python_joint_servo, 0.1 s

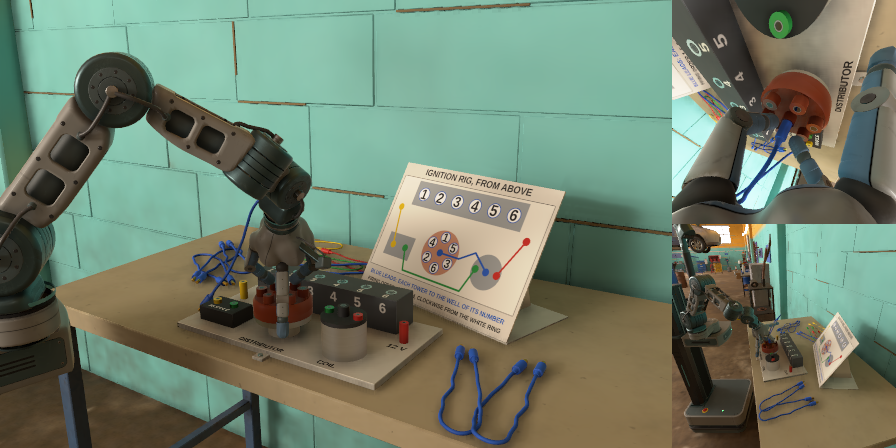R joints 88 -61 31 100 -45 35 -141, 515 -175 113, 31 48 -82, -81 58 3, 26, tips 0 -22 158, 124 0 138, 0 23 157, -124 0 138. Torso joints 571. Base. Camera -135 -1112 529, 62 74 -27, 76 -65 -2
arm.servo_j([1.542, -1.059, 0.548, 1.747, -0.777, 0.619, -2.455])
arm.gripper.move(0.026)
arm.move_thumb(0.000, -0.022, 0.158)
arm.move_index(0.124, 0.000, 0.138)
arm.move_middle(0.000, 0.023, 0.157)
arm.move_ring(-0.124, 0.000, 0.138)
torso.move(0.571)
base.move(0.000, 0.000, 0.000)

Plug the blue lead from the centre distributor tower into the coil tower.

arm.servo_j([1.552, -1.026, 0.502, 1.732, -0.828, 0.681, -2.424])
arm.gripper.move(0.025)
arm.move_thumb(0.000, -0.023, 0.157)
